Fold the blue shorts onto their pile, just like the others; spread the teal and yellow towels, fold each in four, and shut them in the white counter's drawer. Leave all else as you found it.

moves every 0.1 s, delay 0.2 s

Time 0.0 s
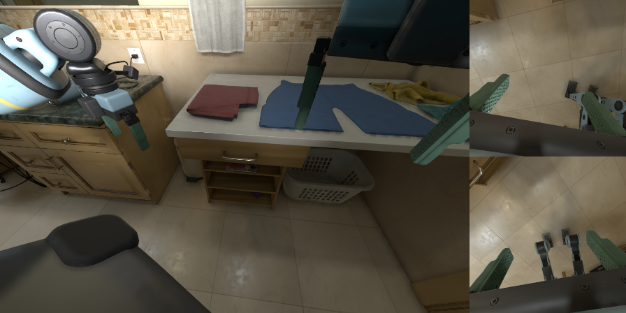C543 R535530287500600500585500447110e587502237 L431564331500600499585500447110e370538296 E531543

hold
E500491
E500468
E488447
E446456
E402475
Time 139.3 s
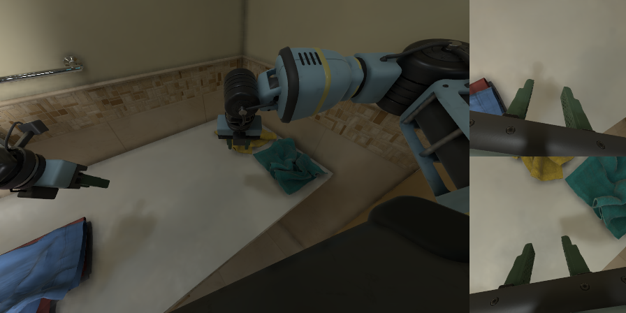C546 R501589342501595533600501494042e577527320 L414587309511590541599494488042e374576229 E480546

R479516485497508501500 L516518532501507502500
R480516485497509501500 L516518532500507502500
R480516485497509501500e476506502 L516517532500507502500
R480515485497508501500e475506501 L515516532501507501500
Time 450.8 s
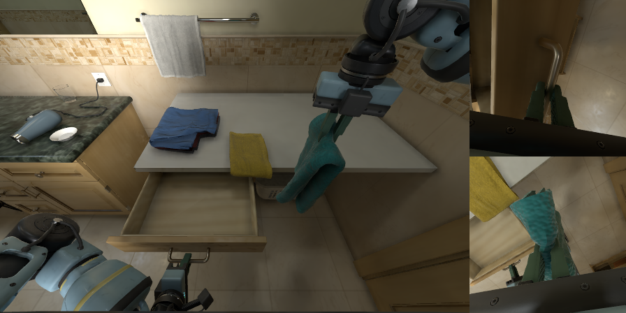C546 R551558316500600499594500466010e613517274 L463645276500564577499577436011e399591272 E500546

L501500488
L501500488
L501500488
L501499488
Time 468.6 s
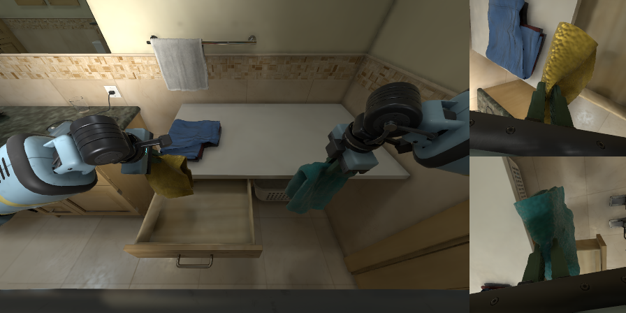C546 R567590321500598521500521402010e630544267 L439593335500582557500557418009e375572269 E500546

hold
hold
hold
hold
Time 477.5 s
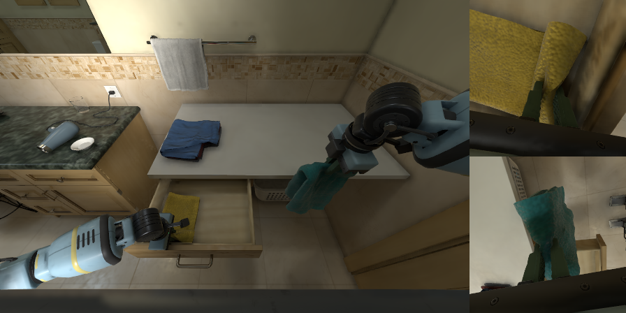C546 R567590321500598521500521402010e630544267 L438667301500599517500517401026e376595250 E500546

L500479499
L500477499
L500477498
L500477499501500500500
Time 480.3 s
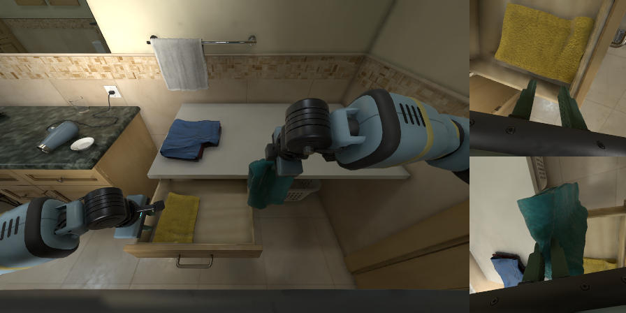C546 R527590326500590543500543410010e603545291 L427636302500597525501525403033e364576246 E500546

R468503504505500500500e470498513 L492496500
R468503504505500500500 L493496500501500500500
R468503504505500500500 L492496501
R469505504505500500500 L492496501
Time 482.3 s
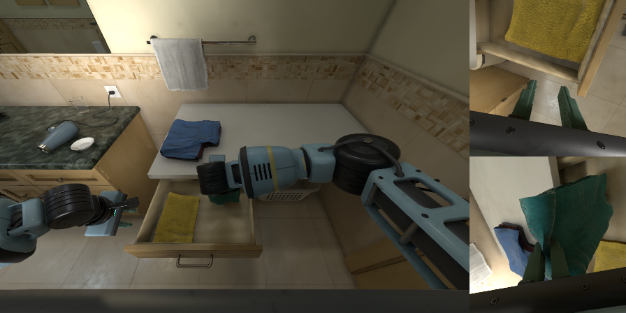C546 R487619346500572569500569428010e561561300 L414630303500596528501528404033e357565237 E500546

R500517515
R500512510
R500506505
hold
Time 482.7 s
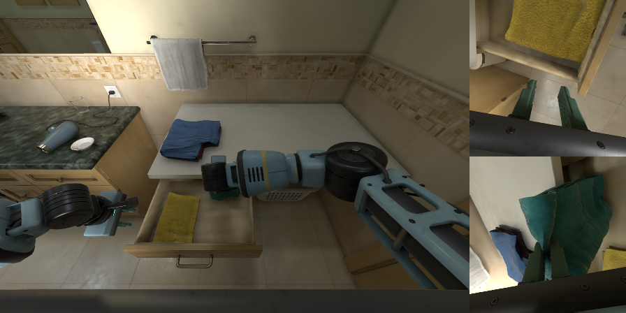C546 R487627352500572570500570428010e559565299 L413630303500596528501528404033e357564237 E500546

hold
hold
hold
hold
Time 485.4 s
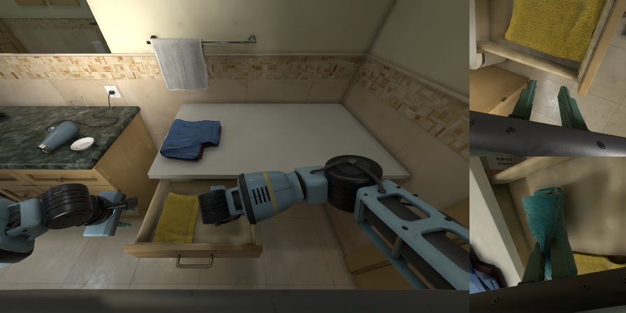C546 R487639322500587550500550413010e562572298 L413630303500596528501528404033e357564237 E500546

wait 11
R500503497499500500500
R500507493497500500500
R500511489496500500500
R500514487495500500500
R500515486495500500500
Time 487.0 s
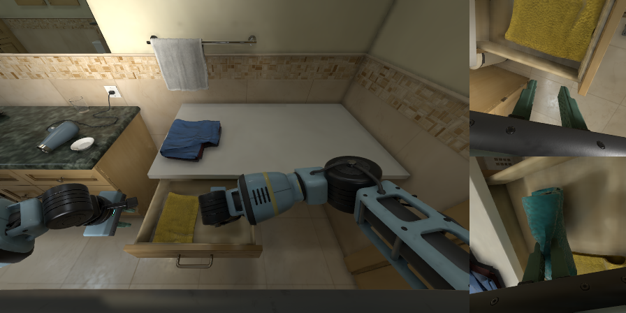C546 R487641320500588547500547412010e562573297 L413630303500596528501528404033e357564237 E500546

R500515487495500500500
R500516487494500500500
R499516487494500500500
R499516487494500500500
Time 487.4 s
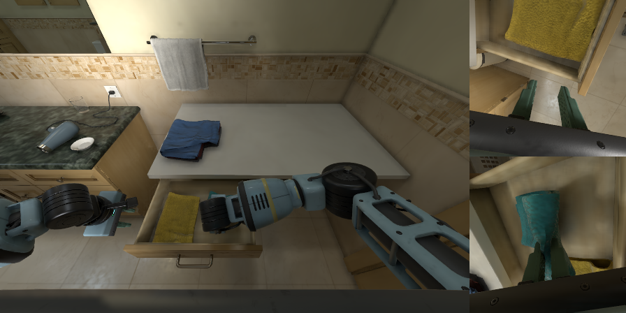C546 R487648314500591541500541409010e561578296 L413630303500596528501528404033e357564237 E500546

R500516488494500500500
R500517488494500500500
R500518489494500500500
R500518490494500500500
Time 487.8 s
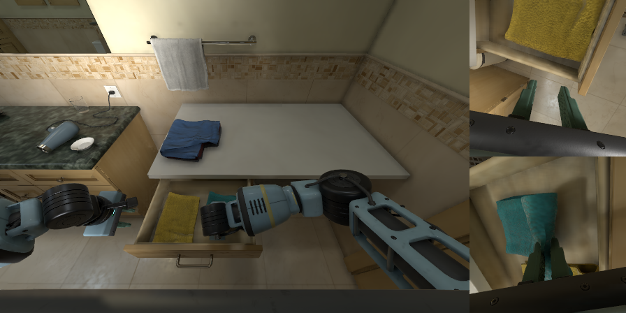C546 R487655308500594533500533406010e561582294 L413630303500596528501528404033e357564237 E500546

R500518491494500500500
R500518493493500500500
R500518493493500500500
R500515495495500501500
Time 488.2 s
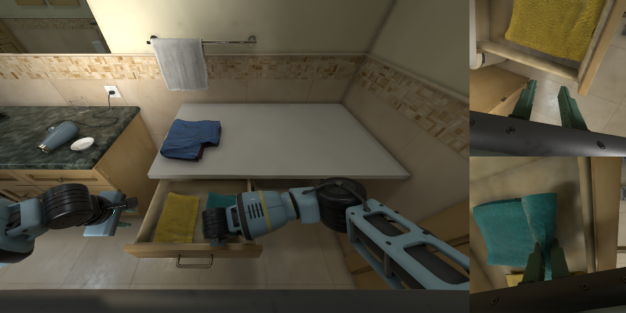C546 R487663304500597524500524403010e560586291 L413630303500596528501528404033e357564237 E500546

R501511496496500500500
R501505499
R500501500499500500500
hold
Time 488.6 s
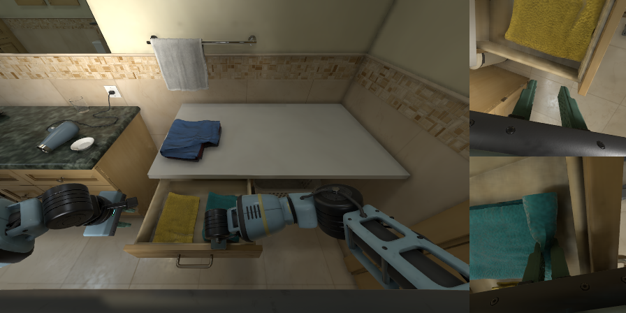C546 R487669302500598518500518402010e559588290 L413630303500596528501528404033e357564237 E500546

hold
R500499500500500500510
R500499501500500500509
R500499501
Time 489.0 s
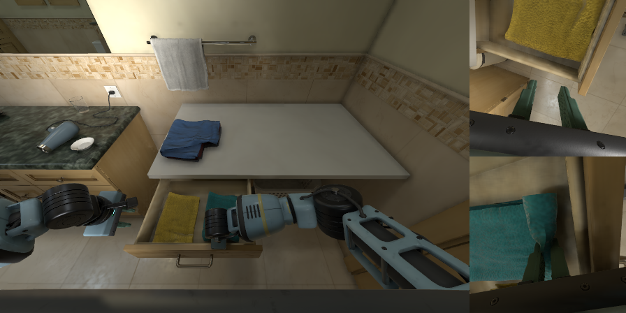C546 R487669302500598517500517402010e560588290 L413630303500596528501528404033e357564237 E500546

hold
hold
hold
hold
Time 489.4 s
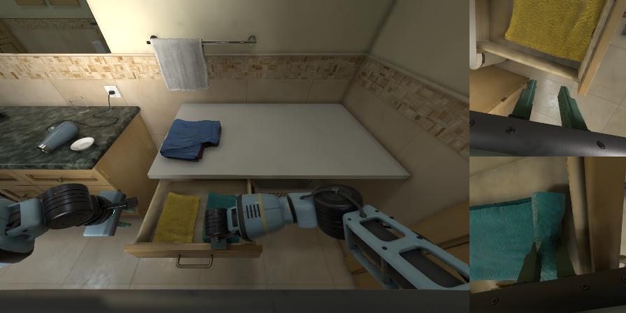C546 R487669303500599517500517401019e560588290 L413630303500596528501528404033e357564237 E500546

R500495500500500500509
R500489499500500500514
R500483498
R500478497
R500476497
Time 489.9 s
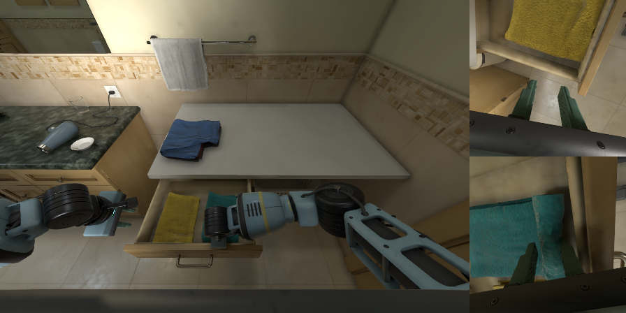C546 R487664302500598517500517402033e561586291 L413630303500596528501528404033e357564237 E500546

R500476497
R500477498
R501477500
R502477501e502485507
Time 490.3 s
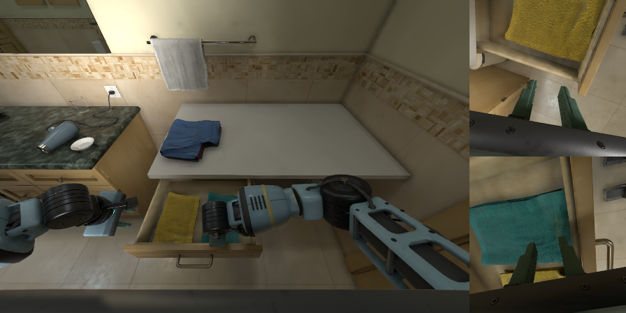C546 R487654301500598517500517402033e562582294 L413630303500596528501528404033e357564237 E500546

R502477502
R503477503
R504477504
R505477505
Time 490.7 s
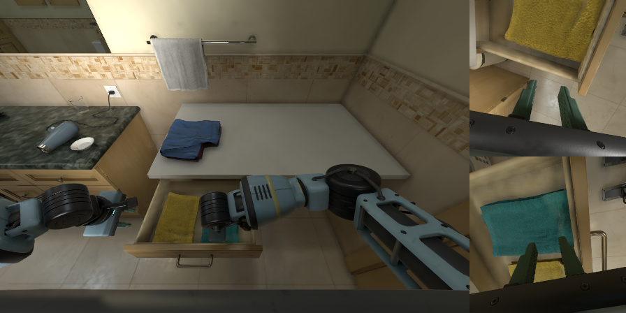C546 R488643302500598517500517402033e564576296 L413630302500596528501528404033e357564237 E500546

R506478507
R505483506
R504488504
R502494502
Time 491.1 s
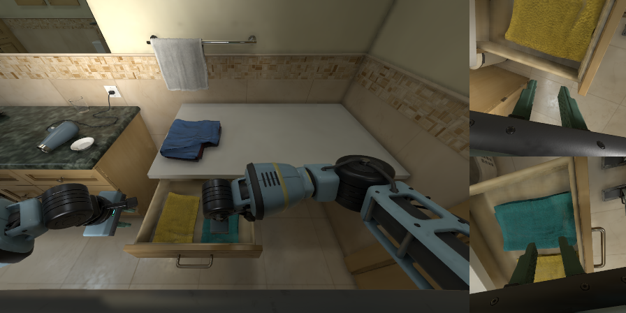C546 R490634304500599517500517401033e567570298 L413630302500596528501528404033e357564237 E500546

hold
hold
R500500500
R501499500500499500540 L501500500
R506496500500499500540 L506503500
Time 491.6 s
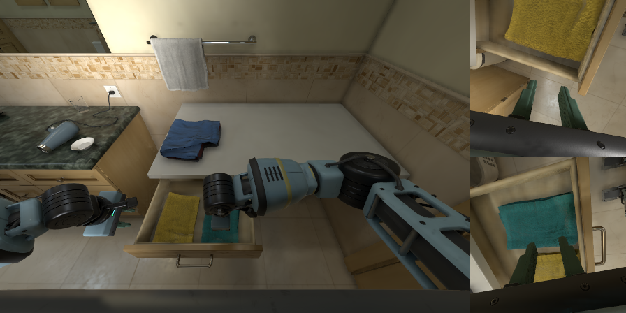C546 R491632305500599517500517401033e567570298 L413630302500596528501528404033e357564237 E500546

R512493500500500500540 L511506500501500500500
R519489500499500500540 L517510499
R524485500499500500540 L522512498502500500500
R526484500499500500540 L524512498
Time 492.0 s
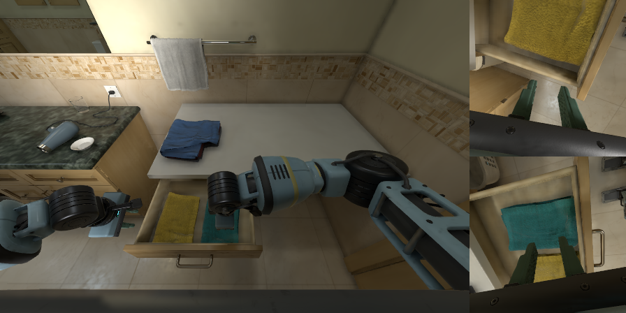C546 R496629305500599517501517401033e573568298 L418633302500596529501529404033e359568239 E500546

R526485499499500499540 L524511497502500500500
R526486499499500499540 L524511496
R527486499499500500536 L523511495502501500500e511517511
R527486499 L524510495e511516510
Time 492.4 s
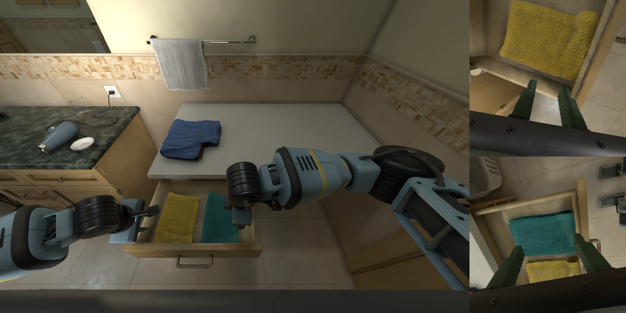C546 R507623304500599515501515401089e584563297 L428638301500595531501531405033e363577244 E500546

R527487499 L524508495502500500500
R527488499499500499500 L524507494503500500500
R528490498498500499500 L525507492504500500500
R529489498 L526505490505500500500
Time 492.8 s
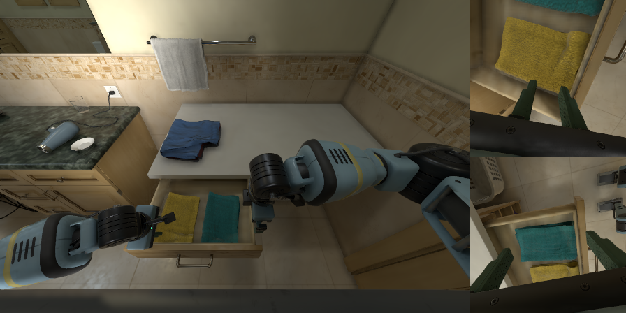C546 R519617304500599515501515401110e596560293 L438642299500594535500535406033e369585248 E500546

R530489498499500500500 L528504488506500500500
R530490497498500500500 L529503485507500500500
R530490496 L529503482508500500500
R529491496498500500500 L527503480508500500500
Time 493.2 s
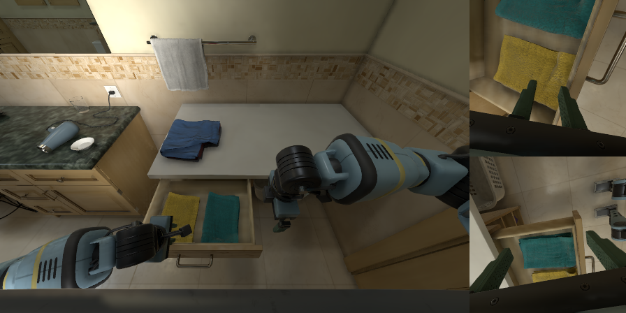C546 R532612303500599512501512401110e609556287 L450644293500590543500543410033e376595249 E500546

R528492496 L523504478507500500500
R527493496498500499500e522491482 L518505479507500501500
R526493496e520491482 L513506479508500501500
R524494496e519494481 L508510478509500500500
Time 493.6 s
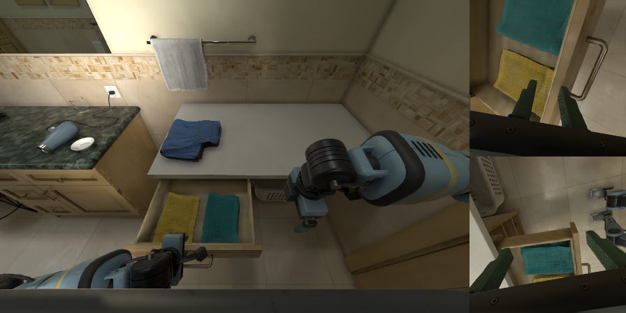C546 R545608301500600510501510400110e620553278 L460645284500585553500553415033e384605246 E500546

R522496496e518496481 L505514477510500500500
R520496497 L503518478511501500500
R518496497 L502521481511501500500
R515497498 L500524488511500500500e502505487
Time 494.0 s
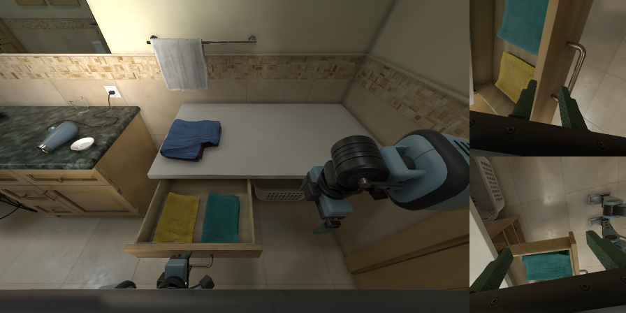C546 R555606299500600509501509400110e628551270 L463651275500576565500565424033e386610238 E500546

R512498498 L500525494510500500500
R508498498 L500521498507501500500
R505499499 L499516499505501500500
L499509500
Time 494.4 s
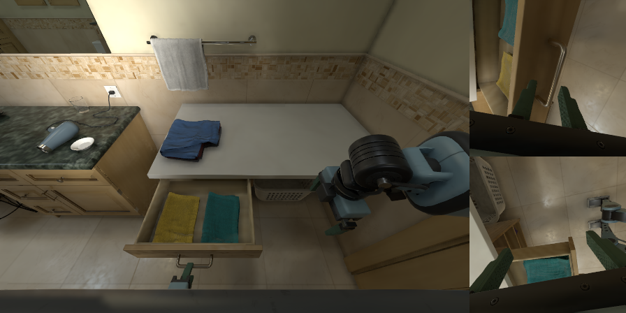C546 R560605298500600509501509400110e632550265 L463661271500566575500575434033e387612233 E500546

hold
R500500500
hold
L499500501
L499504505500499500500
L499507509
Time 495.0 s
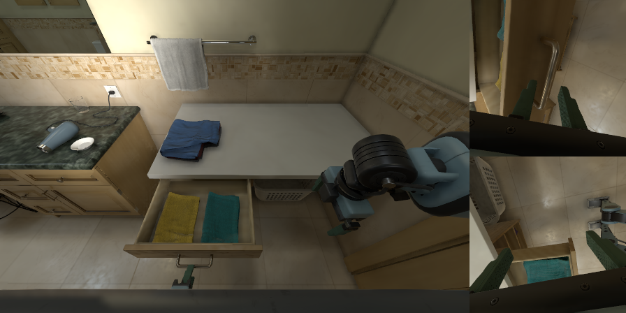C546 R561605298500600509501509400110e632550264 L463663271500564577500577436033e388612232 E500546

L500508510
L500509510
L500509510
L499508509
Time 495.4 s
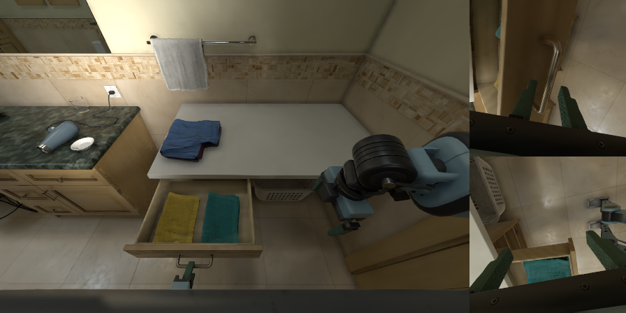C546 R561605298500600509501509400110e632550264 L463666275500564577500577436033e389613234 E500546

L500505506
hold
L500500500
hold
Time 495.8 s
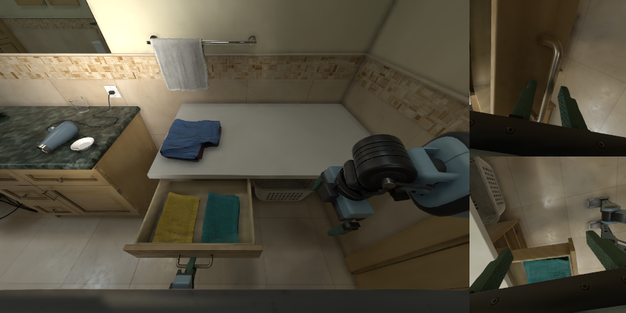C546 R561605298500600509501509400110e632550264 L463669278500564577500577436033e389613235 E500546

L500500499500500500467
hold
L500500500
hold
hold
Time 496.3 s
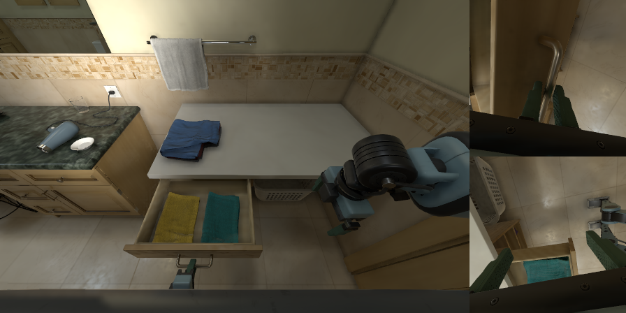C546 R561605298500600509501509400110e632550264 L463669278500564577500577436011e389613235 E500546

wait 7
L500501501
L500501505
L500501510
L500501517
L500501524
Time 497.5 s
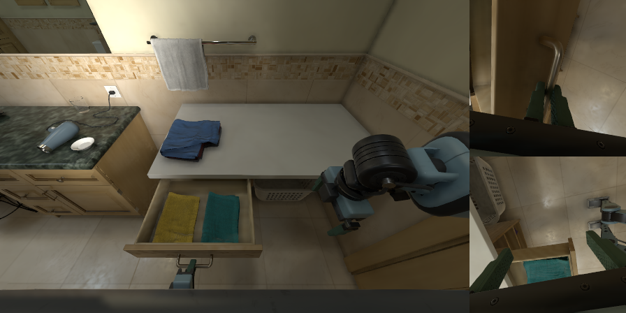C546 R561605298500600509501509400110e632550265 L463669279500565576500576435011e389613236 E500546

L500501527
L500501527
L500501527
L500501527
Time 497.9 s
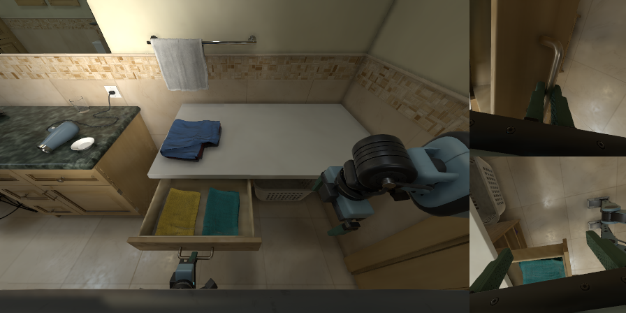C546 R561605298501600509501509400110e632550265 L463669287500565576500576435011e390612239 E500546

L500501527
L500501527
L500501527
L500501528
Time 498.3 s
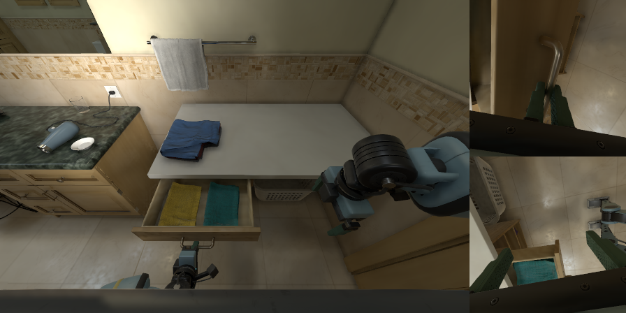C546 R561605298501600509501509400110e632550265 L463669295500565576500576435011e390612243 E500546

L500502528
L500502527
L500502526
L500502526
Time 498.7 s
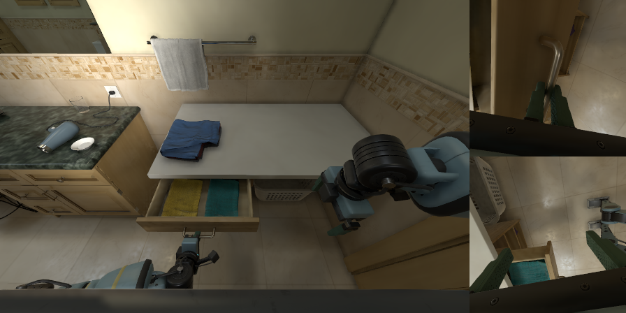C546 R561605298501600509501509400110e632550265 L463669305500565576500576435011e392611247 E500546

L500502527
L500502527
L499501527501499500500
L499501526
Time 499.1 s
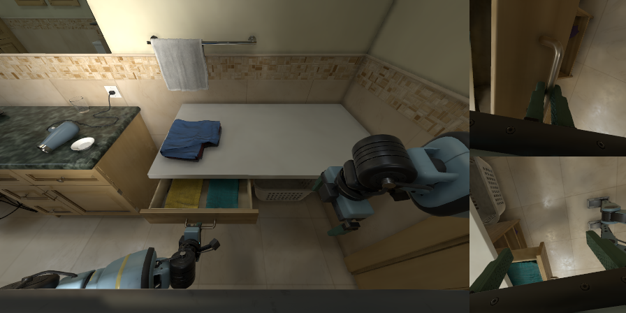C546 R561605298501600509501509400110e632550265 L463669314500564576500576436011e393610250 E500546

L499501526
L499501527
L499501527
L499501527
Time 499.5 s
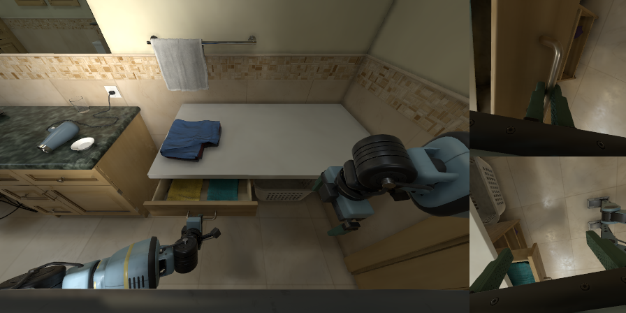C546 R561605298501600509501509400110e632550265 L463669322500564577500577436011e395610254 E500546

L499501526
L499501526
L499501527
L499502527
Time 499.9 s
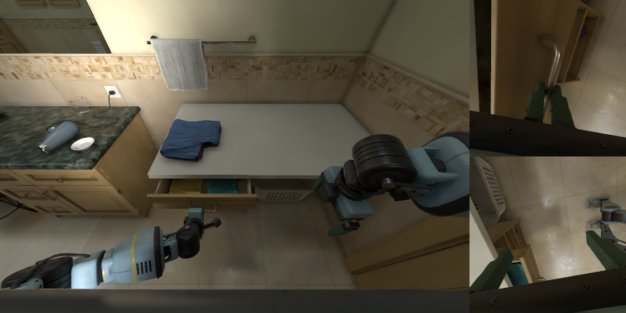C546 R561605298501600509501509400110e632550265 L463669331500564577500577436011e398609258 E500546

L499502526
L499502524
L499502523
L499502521
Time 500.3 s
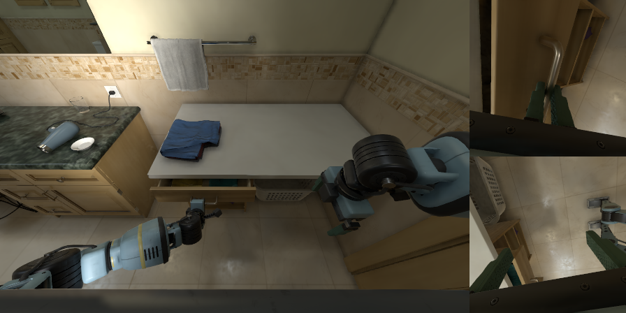C546 R561605298501600509501509400110e632550265 L463669340500564577500577436011e401608262 E500546

L499502518
L499502515
L499502513
L499501511
